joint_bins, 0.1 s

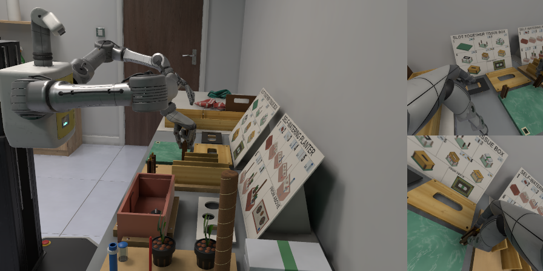R joints 92 40 -77 108 -121 90 -80, 578 -20 84, 2 1 -100, 98 -21 2, 6, tips 16 34 134, 17 63 135, 7 48 68, -11 46 60. L joints 56 102 -60 108 -57 37 -165, 548 339 184, -4 -50 -87, -100 7 0, 104, tips 9 10 133, 25 -112 135, 7 -113 135, -11 -113 131. Torso joints 571. Base. Camera 536 -1301 539, 8 95 -30, 100 -7 5

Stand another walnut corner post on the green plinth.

128 129 128 129 128 128 128 0 128 128 128 128 128 128 128 128 128 128 128 128 128 128 128 128 128 128 128 255 128 128 128 128 128 128 128 128 128 128 128 128 128 128 128 128
